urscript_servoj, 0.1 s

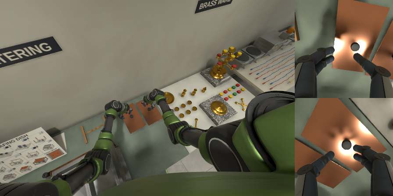R joints -1 16 61 40 -60 107, 581 -152 86, 0 0 -100, -51 -86 0, 44, tips 0 -31 145, 12 30 147, -12 30 147. L joints -13 11 71 37 -63 112, 537 55 107, -1 1 -100, 34 -94 -1, 44, tips 0 31 146, 12 -30 147, -12 -30 147. Torso joints 835. Base. Camera 102 -18 1026, 51 -13 -85, -25 -97 0
servoj([-0.0164, 0.2758, 1.0636, 0.6899, -1.0426, 1.8589]) # right
rq_move(167) # right
set_thumb([0.000, -0.031, 0.145]) # right
set_index([0.012, 0.030, 0.147]) # right
set_middle([-0.012, 0.030, 0.147]) # right
servoj([-0.2298, 0.1923, 1.2426, 0.6388, -1.1069, 1.9491]) # left
rq_move(166) # left
set_thumb([0.000, 0.031, 0.146]) # left
set_index([0.012, -0.030, 0.147]) # left
set_middle([-0.012, -0.030, 0.147]) # left
set_torso([0.835])
set_base([0.000, 0.000, 0.0000])

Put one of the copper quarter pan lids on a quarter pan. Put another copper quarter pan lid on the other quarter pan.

servoj([-0.0007, 0.2739, 1.0579, 0.6937, -1.0417, 1.8479]) # right
set_thumb([0.000, -0.032, 0.146]) # right
servoj([-0.2986, 0.3011, 1.0254, 0.6906, -1.0149, 1.8672]) # left
rq_move(165) # left
set_base([0.000, 0.000, -0.0002])
